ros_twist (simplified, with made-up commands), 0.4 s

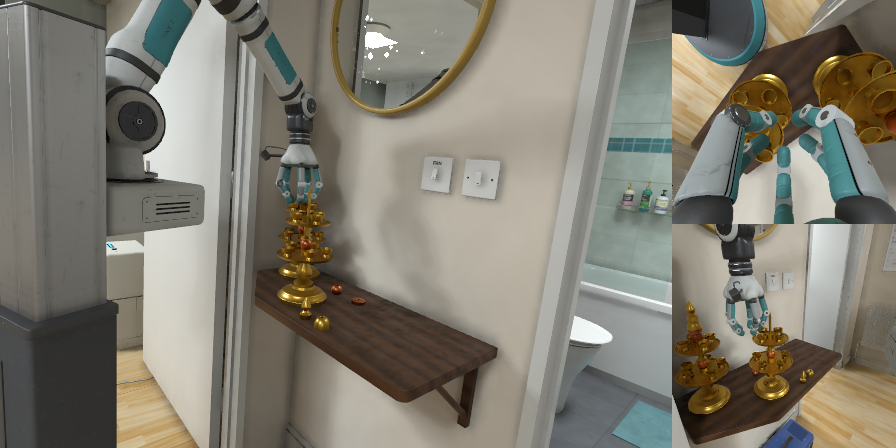R 531 -80 268, -1 -7 -100, 85 -52 3, 39, tips 0 -27 146, 26 -8 146, 16 22 146, -17 22 146, -26 -9 146. Base. Camera -397 -694 384, 87 46 -16, 48 -87 9

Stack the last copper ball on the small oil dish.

twist: {linear: {x: 0.144, y: -0.153, z: -0.066}, angular: {x: 0.12, y: -0.24, z: -0.61}}
gripper: {position: 0.039}
thumb: {thumb_x: 0.000, thumb_y: 0.000, thumb_z: 0.000}
index: {index_x: 0.000, index_y: 0.000, index_z: 0.000}
middle: {middle_x: 0.000, middle_y: 0.000, middle_z: 0.000}
ring: {ring_x: 0.000, ring_y: 0.000, ring_z: 0.000}
little: {little_x: 0.000, little_y: 0.000, little_z: 0.000}
cmd_vel: {linear: {x: 0.000, y: 0.000}, angular: {z: 0.000}}
